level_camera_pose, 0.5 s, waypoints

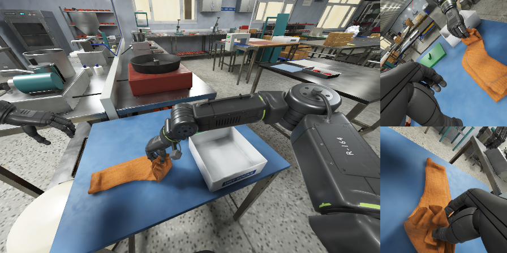R -107 378 264, 4 100 0, -99 4 16, 5, tips 13 30 106, 17 52 106, 3 44 107, -10 39 103, -23 40 92. L -426 295 291, 13 99 5, -91 14 -38, 55, tips 13 -5 105, 18 -73 105, 3 -73 105, -11 -73 102, -23 -75 92. Base. Camera 1257, 0 64 77, 100 0 0
R473595316504600500401504516005t500500500i500500500m500500500r500500500l500500500 L394574323513599505409514462055t500500500i500500500m500500500r500500500l500500500 B500500500

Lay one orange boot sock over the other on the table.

R448597318514599503403514481000t499504499i500489500m500497498 L394574323513599505409514462056i500499500
